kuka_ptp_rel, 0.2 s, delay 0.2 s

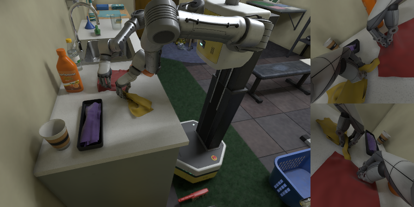R joints 64 50 -73 96 87 -42 -16, 674 -118 931, 1 2 -100, 36 93 2, 0, tips 18 49 134, 27 55 136, 6 52 134, -11 51 132. L joints 101 24 -124 113 47 -67 144, 594 -3 932, 2 1 -100, -97 -24 -2, 0, tips 18 -45 133, 27 -58 136, 6 -56 135, -12 -52 132. Torso joints 787. Base. Camera 641 734 1505, -23 -72 -66, -96 28 3

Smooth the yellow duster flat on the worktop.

L: PTP_REL {A1 0.07, A2 0.50, A3 -0.03, A4 0.96, A5 -0.24, A6 -0.53, A7 0.53}
L: SET_index({index_x 1.0, index_y -1.0, index_z 0.5})
L: SET_middle({middle_x 0.0, middle_y 0.9, middle_z -0.1})
